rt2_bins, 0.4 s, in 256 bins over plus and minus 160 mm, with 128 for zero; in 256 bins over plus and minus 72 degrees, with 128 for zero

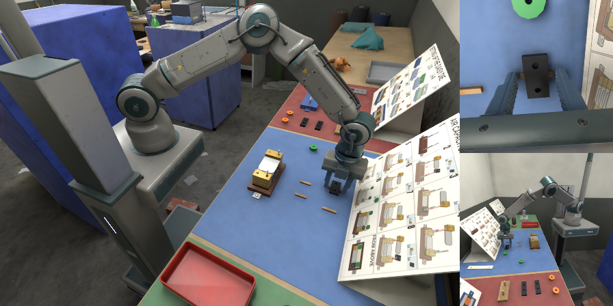R 186 -594 20, 0 0 -100, -7 -100 1, 45. Base. Camera -372 -514 588, 67 35 -66, 42 -90 -5

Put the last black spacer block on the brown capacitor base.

0 128 128 128 128 128 128 221 128 128 128
